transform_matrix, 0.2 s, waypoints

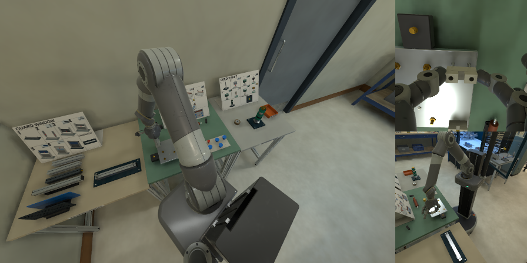R 544 -58 101, 0 -1 -100, 91 -41 0, 39, tips 0 -32 175, 30 94 176, 0 30 177, -30 94 176. Base. Head -45 53. Camera -8 104 883, 42 -43 -80, -71 -70 0
matrix: 0.411 0.912 0.000 0.544 0.912 -0.411 -0.008 -0.058 -0.007 0.003 -1.000 0.101; gripper: 0.039; thumb: 0.000 -0.032 0.175; index: 0.030 0.094 0.176; middle: 0.000 0.030 0.177; ring: -0.030 0.094 0.176
base: 0.000 0.000 0.000
head: -0.792 0.925

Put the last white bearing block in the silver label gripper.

matrix: 0.411 0.912 0.001 0.544 0.911 -0.411 -0.008 -0.058 -0.007 0.004 -1.000 0.095; gripper: 0.025; thumb: 0.000 -0.010 0.168; middle: 0.000 -0.004 0.164; ring: -0.030 0.095 0.176
base: 0.000 0.000 -0.001
